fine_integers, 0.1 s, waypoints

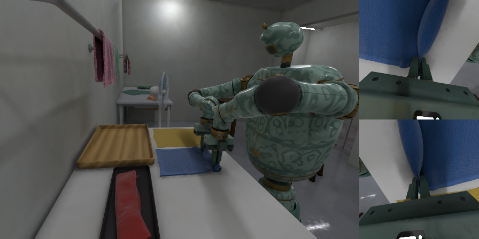R 370 -96 19, 4 1 -100, 100 1 4, 7. L 377 60 19, 3 -1 -100, -100 -1 -3, 7. Base. Camera 693 702 386, -23 -94 -26, -97 22 6
37001,-9577,1859,22009,22142,573,691,37730,5993,1902,-22213,21987,-451,722,0,0,0

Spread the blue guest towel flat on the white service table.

37185,-9618,2060,22309,22432,-13,774,37529,6042,2106,-22483,22250,197,790,0,-12,1
